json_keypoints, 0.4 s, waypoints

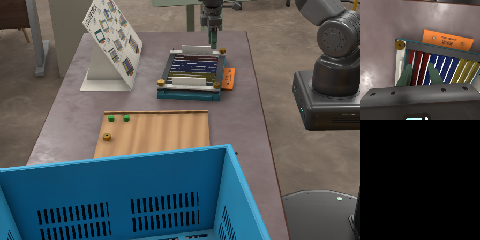R 434 -378 110, 0 0 -100, -14 99 0, 38. Base. Camera 516 1531 951, 2 -85 -53, -100 -1 -2
{"arm": {"points": [434.1, -377.2, 230.3, 438.1, -406.5, 110.5, 429.7, -348.9, 110.2]}, "base": [0.0, 0.0, 0.000]}

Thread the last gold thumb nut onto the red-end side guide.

{"arm": {"points": [491.6, -294.8, 231.1, 507.7, -319.1, 111.1, 475.5, -270.7, 111.1]}, "base": [0.0, -0.1, 0.000]}
